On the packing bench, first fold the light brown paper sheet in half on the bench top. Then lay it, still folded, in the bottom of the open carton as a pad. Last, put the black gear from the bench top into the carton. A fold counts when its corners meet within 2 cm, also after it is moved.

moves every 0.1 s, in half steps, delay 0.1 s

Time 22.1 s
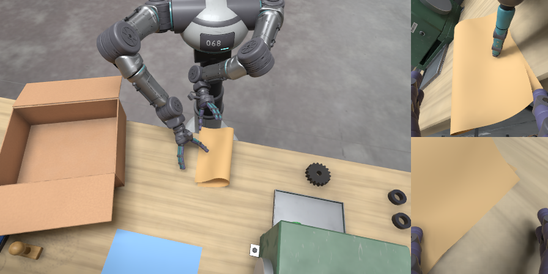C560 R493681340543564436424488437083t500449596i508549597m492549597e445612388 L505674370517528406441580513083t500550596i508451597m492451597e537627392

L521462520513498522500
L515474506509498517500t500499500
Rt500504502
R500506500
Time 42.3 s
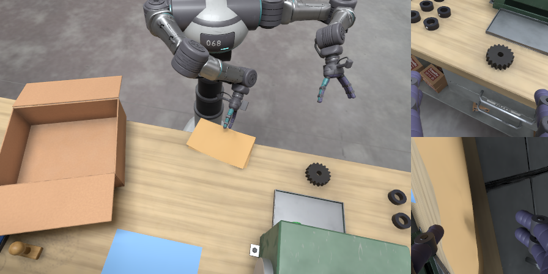C560 R521682371467561428526579556055t500466596i508533597m492533597e490625389 L596642369514558419401500483083t500549596i508450597m492450597e616629452

R488500481
R484500472
R482498468
R482498471
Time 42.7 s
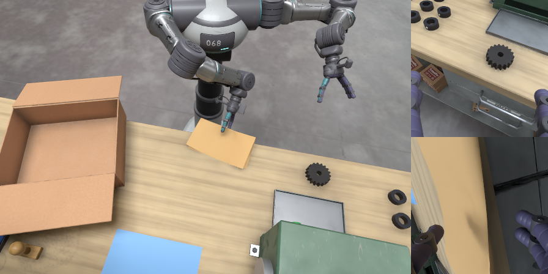C560 R518682366467561428526579556055t500466596i508533597m492533597e488624388 L596642369514558419401500483083t500549596i508450597m492450597e616629452

R486498477
R492500486
hold
hold
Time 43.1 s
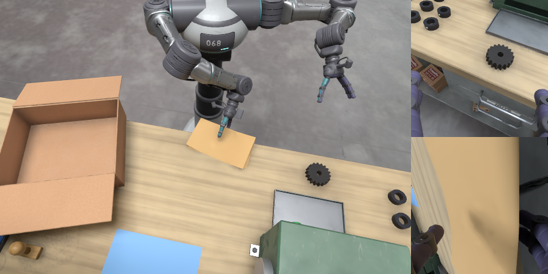C560 R516682362467561428526579556055t500466596i508533597m492533597e485623386 L596642369514558419401500483083t500549596i508450597m492450597e616629452

hold
R499496502t500503500i500496500m500496500
R500492500t500505500i500495500m500495500
R500490500i500495500m500495500
R500490500i500495500m500495500
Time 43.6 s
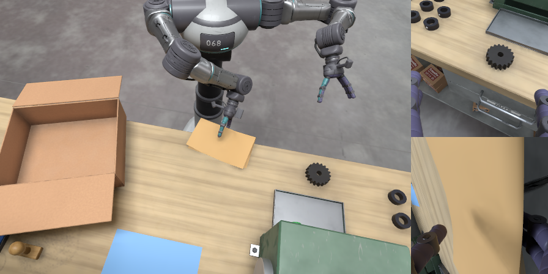C560 R516681362467561428526579556049t500469596i508529597m492529597e485623386 L596642369514558419401500483083t500549596i508450597m492450597e616629452

R498488499t500502500i500495500m500495500
R498486499i500495500m500495500
R500486500t500503500i500495500m500495500
R500486500t500505500i500495500m500495500
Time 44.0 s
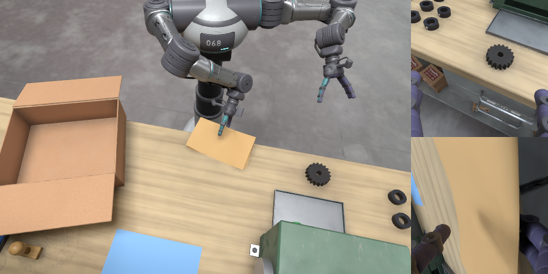C560 R516679362467561428526579556041t500472596i508524597m492524597e484621386 L596642369514558419401500483083t500549596i508450597m492450597e616629452

R498486499t500505500i500495500m500495500
R498486499t500505500i500495500m500495500
R498486499t500505500i500495500m500495500
R500486500t500505500i500495500m500495500
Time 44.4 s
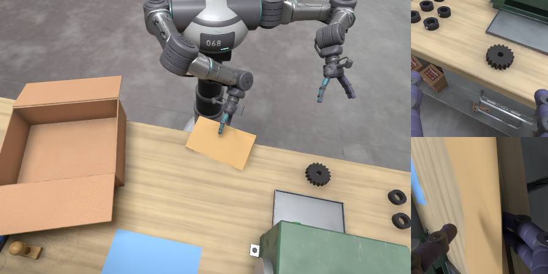C560 R515676362467561428526579556030t500477596i508518597m492518597e483619386 L596642369514558419401500483083t500549596i508450597m492450597e616629452

R500486500t500505500i500495500m500495500
R499486497t500505500i500495500m500495500
R499486497t500505500i500495500m500495500
R498486499t500505500i500495500m500495500
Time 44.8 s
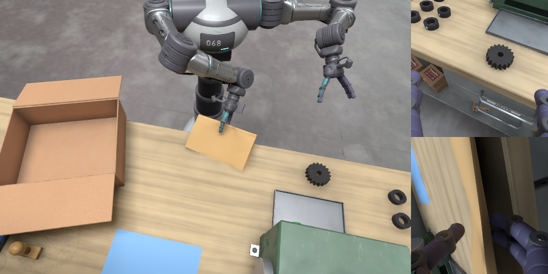C560 R515673361467561428526579556017t500484596i508512597m492512597e482617386 L596642369514558419401500483083t500549596i508450597m492450597e616629452

R500488500t500505500i500495500m500495500
R500490500t500505500m500496500
R498490499t500505500
R498490499t500504499i500497499m500497499
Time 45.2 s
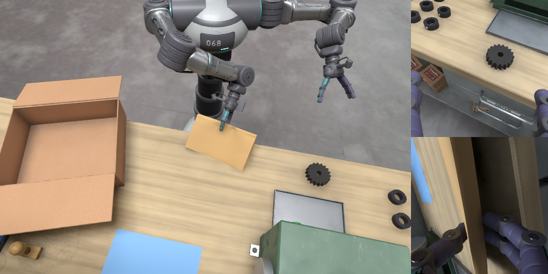C560 R515671361467561428526579556007t500489596i508508597m492508597e482616387 L596642369514558419401500483083t500549596i508450597m492450597e616629452

Rt500508497i500493498m500493498
Rt500510495i500491496m500491496
Ri500493497m500493497
Rt500505498i500496499m500495499
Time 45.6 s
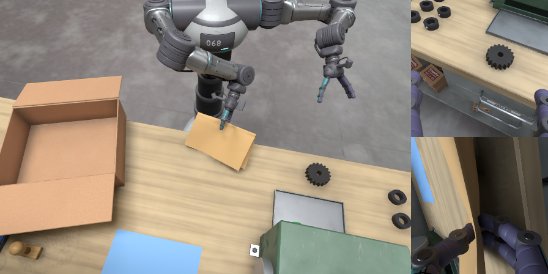C560 R515670361467561428526579556000t500494595i508504595m492504596e482615387 L596642369514558419401500483083t500549596i508450597m492450597e616629452

Rt500503499i500497499m500497499
Rt500502499i500498499
Rt500502499i500498499m500498499
Rt500501500i500499500m500499500
